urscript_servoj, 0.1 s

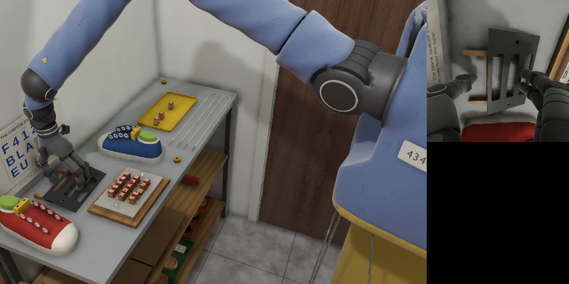R joints -16 116 -36 89 -38 30 -14, 433 -923 853, -3 8 -100, -35 94 8, 88, tips 0 -55 177, 15 56 178, -15 56 178. Torso joints 686. Base. Camera 856 -39 1670, -64 -47 -60, -61 80 2
servoj([-0.2753, 2.0242, -0.6291, 1.5612, -0.6576, 0.5150, -0.2362])
rq_move(107)
set_thumb([0.000, -0.055, 0.177])
set_index([0.015, 0.056, 0.178])
set_middle([-0.015, 0.056, 0.178])
set_torso([0.686])
set_base([0.000, 0.000, 0.0000])

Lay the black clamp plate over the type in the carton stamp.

servoj([-0.2582, 2.0382, -0.6408, 1.5702, -0.6602, 0.5190, -0.2337])
rq_move(87)
set_thumb([0.000, -0.064, 0.177])
set_index([0.015, 0.063, 0.178])
set_middle([-0.015, 0.063, 0.178])
set_base([0.000, 0.000, 0.0002])
